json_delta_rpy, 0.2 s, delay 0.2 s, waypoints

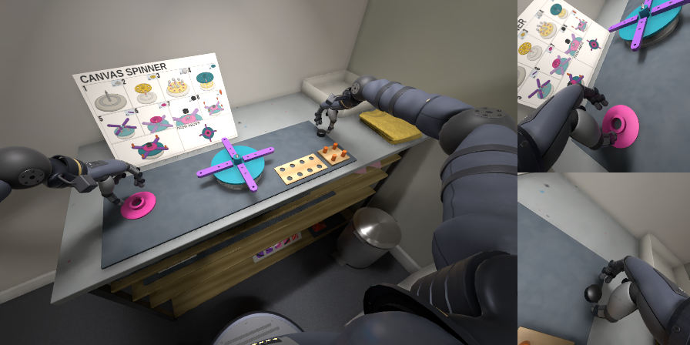R 681 -493 903, 0 0 -100, 100 7 0, 48, tips 15 15 124, 24 78 125, 7 78 125, -10 40 66, -22 39 60. L 547 211 925, 0 0 -100, -80 61 0, 51, tips 15 -14 124, 24 -80 125, 7 -80 125, -10 -41 66, -21 -39 59. Base. Camera 125 -25 1357, 64 -22 -74, -32 -95 0

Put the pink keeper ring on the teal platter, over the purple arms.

{"right": {"position": {"x": -0.4, "y": -0.9, "z": 0.1}, "thumb": {"thumb_x": 0.1, "thumb_y": 0.0, "thumb_z": 0.0}, "index": {"index_x": 0.0, "index_y": 0.1, "index_z": 0.0}, "middle": {"middle_x": 0.0, "middle_y": 0.4, "middle_z": 0.0}, "ring": {"ring_x": -0.1, "ring_y": 0.0, "ring_z": -0.6}, "little": {"little_x": 0.3, "little_y": -0.1, "little_z": 0.0}}, "left": {"position": {"x": -0.8, "y": 3.5, "z": -17.2}, "rotation": {"roll": 0.3, "pitch": 0.1, "yaw": 0.6}, "grip": 0.54, "thumb": {"thumb_x": 0.1, "thumb_y": -0.1, "thumb_z": 0.0}, "index": {"index_x": 0.0, "index_y": -0.9, "index_z": 0.0}, "middle": {"middle_x": -0.1, "middle_y": -0.8, "middle_z": -0.1}, "ring": {"ring_x": -0.1, "ring_y": -0.1, "ring_z": -0.7}, "little": {"little_x": 0.7, "little_y": -0.1, "little_z": -0.7}}, "base": {"forward": 0.3, "left": 0.0, "turn_left": 0.0}}
